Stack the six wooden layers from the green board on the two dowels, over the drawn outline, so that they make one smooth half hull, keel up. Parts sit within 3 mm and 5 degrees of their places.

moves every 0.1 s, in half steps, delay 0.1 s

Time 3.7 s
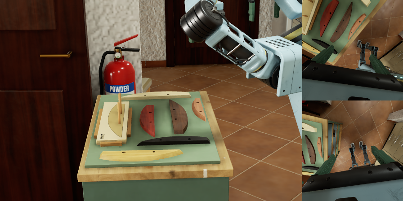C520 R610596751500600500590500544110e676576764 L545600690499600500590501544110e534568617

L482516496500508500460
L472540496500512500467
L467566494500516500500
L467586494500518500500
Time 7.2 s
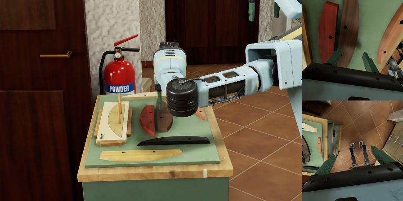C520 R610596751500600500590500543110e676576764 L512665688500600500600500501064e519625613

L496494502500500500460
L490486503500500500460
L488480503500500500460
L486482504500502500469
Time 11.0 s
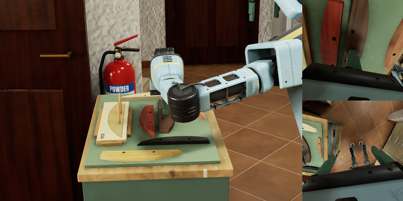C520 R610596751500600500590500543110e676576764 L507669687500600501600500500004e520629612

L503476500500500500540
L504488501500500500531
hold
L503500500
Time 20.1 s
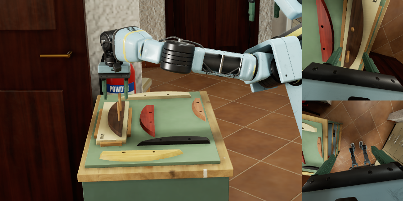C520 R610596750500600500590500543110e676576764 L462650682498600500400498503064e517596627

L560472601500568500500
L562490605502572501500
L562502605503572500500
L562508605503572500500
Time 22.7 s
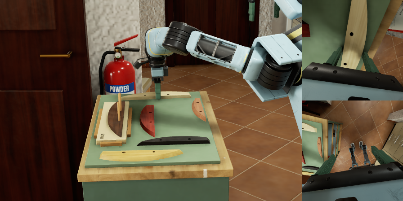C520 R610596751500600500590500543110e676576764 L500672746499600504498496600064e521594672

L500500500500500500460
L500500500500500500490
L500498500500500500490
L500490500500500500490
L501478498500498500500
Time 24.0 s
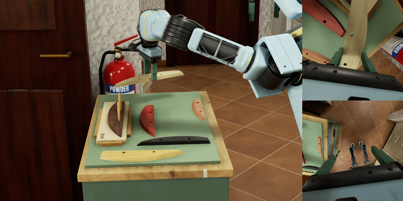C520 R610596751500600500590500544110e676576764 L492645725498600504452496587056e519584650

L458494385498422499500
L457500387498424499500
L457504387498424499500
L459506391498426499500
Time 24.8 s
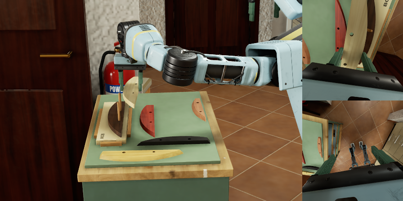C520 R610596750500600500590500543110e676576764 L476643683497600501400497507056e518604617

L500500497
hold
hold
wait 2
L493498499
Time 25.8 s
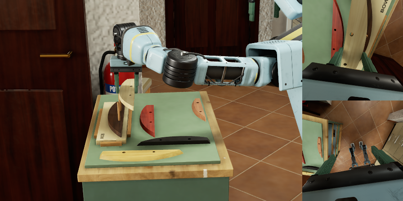C520 R610596751500600500590500543110e676576764 L472644679496600500400496499056e518603618

L453504498
L470504499
L487508500
L497512500
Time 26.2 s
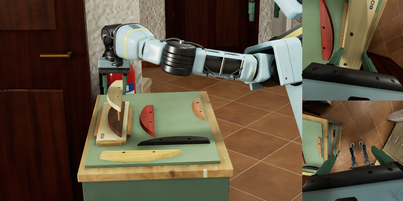C520 R610596751500600500590500543110e676576764 L462645679495600499400495499056e517597624

L500516500
L501520498
L500524500
L500538500
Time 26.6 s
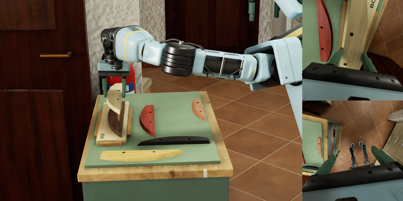C520 R610596751500600500590500543110e676576764 L461648679495600499400495499056e517598624

L500546500
L500552500
L500550500
L500540500
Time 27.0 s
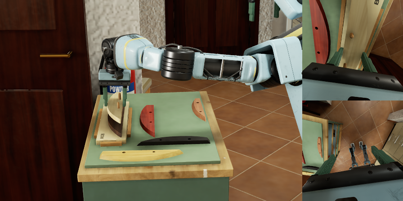C520 R610596751500600500590500543110e676576764 L461658679494600499400494499056e517602623

L500526500
L500512500
L499506502
hold
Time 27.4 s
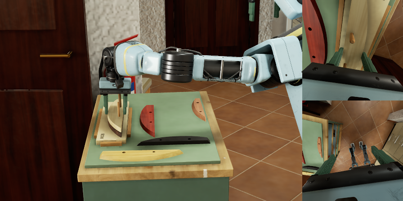C520 R610596751500600500590500543110e676576764 L461664679494600499400494499056e516604623

hold
L500500500500500500510
L500500500500500500507
hold
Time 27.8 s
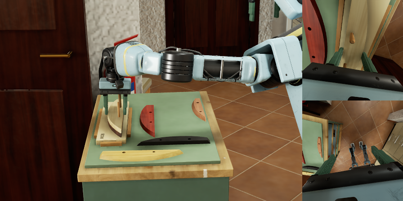C520 R610596751500600500590500543110e676576764 L461665679495600500400495499062e516604623

hold
L500498500
L500492500
L498480499
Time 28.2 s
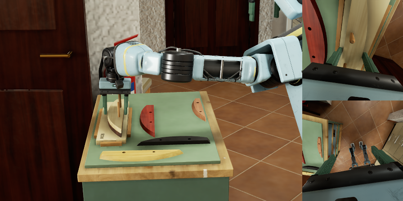C520 R610596751500600500590500543110e676576764 L461664679495600500400495499063e516604623

L498456499
L502432501
L509418502
L523420503498500499497
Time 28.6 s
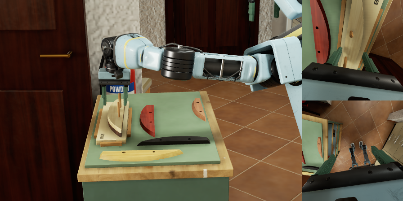C520 R610596751500600500590500543110e676576764 L461656679495600500400495499063e517601623

L555442508500500497500
L583472514501500496500
L600518515501500493500
L600556515
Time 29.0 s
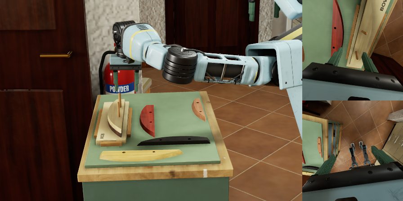C520 R610596751500600500590500543110e676576764 L472643681496600500400496499060e518602619

L579580513499500494500
L548584510
L525572504e505552494
L509552502e504524495
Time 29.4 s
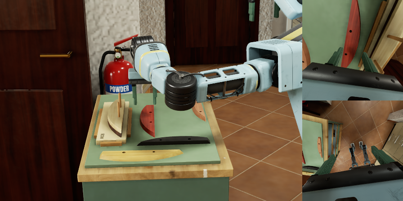C520 R610596751500600500590500543110e676576764 L489659683499600500400499499060e518621614

L503528500
hold
L500500500
hold
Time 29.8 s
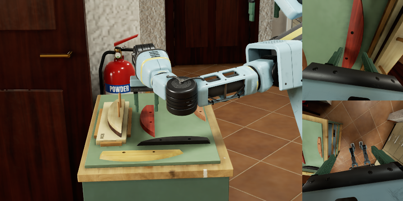C520 R610596751500600500590500543110e676576764 L490664683499600500400499499060e519624613

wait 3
L500506500
L499514502
L499528502
L498536499
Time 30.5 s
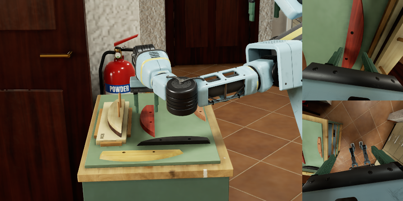C520 R610596751500600500590500543110e676576764 L489666683499600500400499499060e519625613

L500532500
L500522500
L500512500
hold
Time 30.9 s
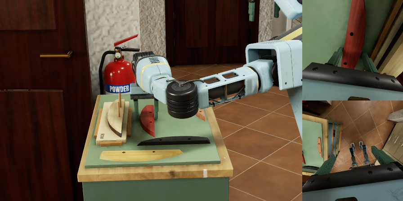C520 R610596751500600500590500543110e676576764 L489672683499600500400499499060e519627613

hold
L500500500500500500460
L500500500500500500460
L500500500500500500460
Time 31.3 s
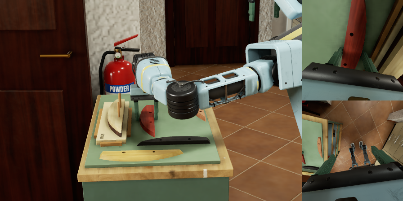C520 R610596751500600500590500543110e676576764 L489673683499600500400499499054e519627613

L500500500500500500490
L500498500500500500490
L500492500500500500490
L500480500
L497454500
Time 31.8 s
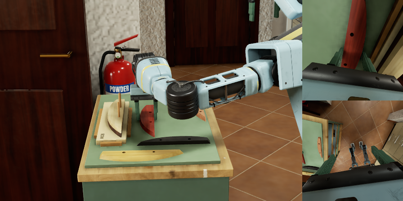C520 R610596751500600500590500543110e676576764 L489672683499600500400499499053e519627613

L492432497
L478418493
L463414489
L451420484
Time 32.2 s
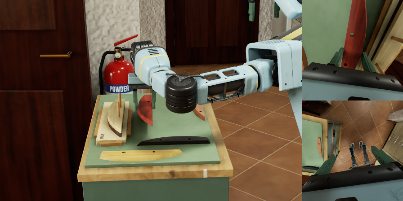C520 R610596751500600500590500543110e676576764 L487659683499600500400499499053e518621614

L444430484
L451456487
L466480491500500500500
L484496495
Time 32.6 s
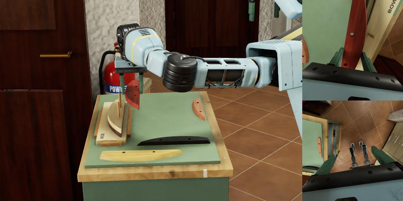C520 R610596751500600500590500543110e676576764 L476645680500600500400500499053e518606617

L494500498
hold
L500500500
hold
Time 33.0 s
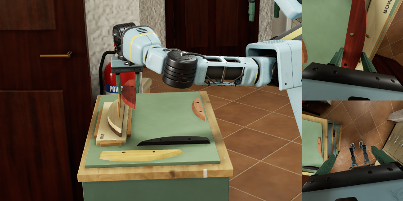C520 R610596751500600500590500543110e676576764 L474645679500600500400500499053e518604617

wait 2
L493500499
L483500499
L466500498
L450500499500500503500
L449502500
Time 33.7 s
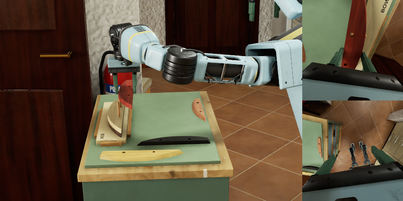C520 R610596751500600500590500543110e676576764 L472645679500600500400500499053e518601619

L459504501502500504500
L477506500
L491510498
L497514500
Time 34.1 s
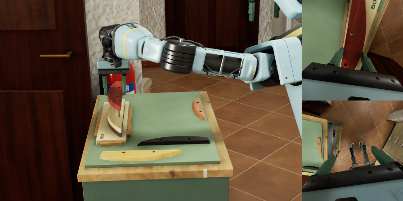C520 R610596751500600500590500543110e676576764 L462646679498600500400498499053e517596624

L500518500
L500524500
L500532500
L500544500
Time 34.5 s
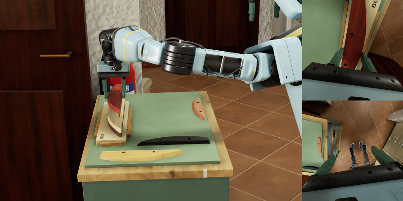C520 R610596751500600500590500543110e676576764 L461649679498600500400498499053e517598624

L500550500
L500542500
L500528500
L500516500
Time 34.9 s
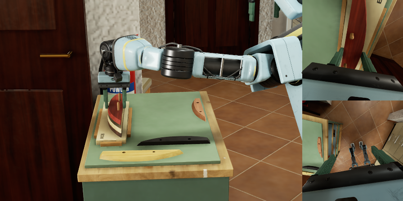C520 R610596751500600500590500543110e676576764 L461659679498600500400498499053e517601624

L500508500
hold
hold
L500500500500500500510
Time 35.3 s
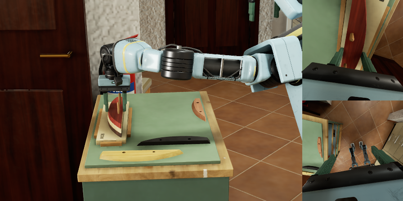C520 R610596751500600500590500543110e676576764 L461662679498600500400498499053e517602624

L500500500500500500507
hold
hold
L500498500
